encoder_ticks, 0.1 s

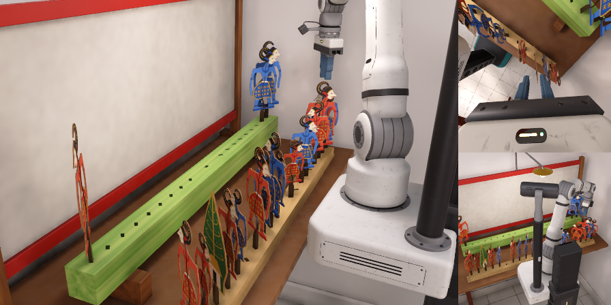R joints 57 13 103 0 65 -101, 316 -398 1131, 0 1 -100, 68 -73 0, 22. Torso joints 529. Base. Camera -90 1073 1468, 42 -82 -38, -89 -46 0
2702,2193,3220,2052,2782,901,22,529,0,0,2048

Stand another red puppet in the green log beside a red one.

2701,2215,3248,2052,2733,902,22,529,0,0,2048
